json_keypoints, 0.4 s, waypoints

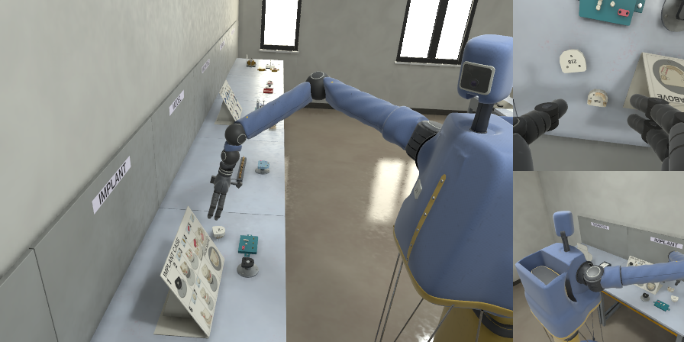R 843 -453 193, 26 3 -97, -10 99 0, 85, tips 0 -54 177, 15 53 178, -15 53 178. Base. Camera 607 1045 1139, 3 -89 -45, -100 -6 4
{"arm": {"points": [812.2, -455.8, 309.1, 848.4, -504.6, 193.1, 837.5, -400.5, 193.1], "thumb": [0.0, -54.4, 176.6], "index": [15.2, 52.7, 177.9], "middle": [-15.2, 52.7, 177.9]}, "base": [0.0, 0.0, 0.000]}

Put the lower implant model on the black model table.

{"arm": {"points": [890.1, -456.7, 212.6, 926.0, -508.2, 97.6, 924.2, -403.3, 98.0], "thumb": [0.0, -54.4, 176.7], "index": [15.2, 53.0, 177.9], "middle": [-15.2, 53.0, 177.9]}, "base": [0.0, 0.1, 0.000]}
